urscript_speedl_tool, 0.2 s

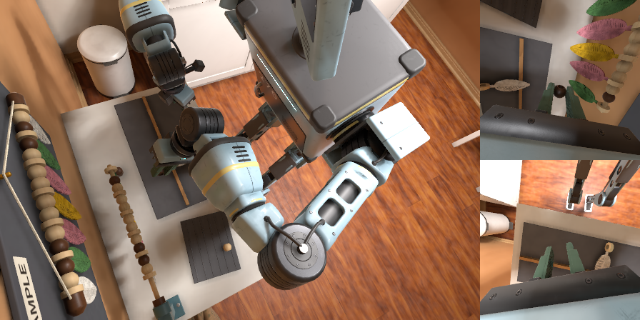R -35 806 494, 13 98 14, 77 -1 -64, 26. L -63 735 248, -42 88 -21, -81 -47 -35, 23. Base. Camera 919, 17 92 36, 98 -19 0

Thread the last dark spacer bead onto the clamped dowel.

speedl(in_tool([0.060, 0.007, 0.049, -0.26, -0.05, 1.24]), a=5) # right
rq_move(195) # right
speedl(in_tool([-0.177, 0.153, -0.006, -0.36, 0.04, -0.09]), a=5) # left
rq_move(255) # left
set_base([0.000, 0.000, 0.00])
